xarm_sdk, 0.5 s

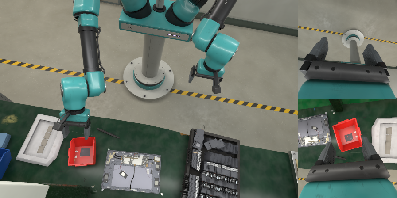R 918 -217 164, 63 7 -77, 11 -99 0, 70. L 621 249 252, 0 0 -100, 0 -100 0, 94. Camera 1073 35 874, -45 0 -89, -16 98 8
right.set_servo_cartesian([917.6, -216.8, 163.7, 179.9, -39.4, 6.1])
right.set_gripper_position(634)
left.set_servo_cartesian([621.0, 248.7, 251.6, 180.0, 0.0, 0.0])
left.set_gripper_position(850)

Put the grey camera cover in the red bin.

finish()
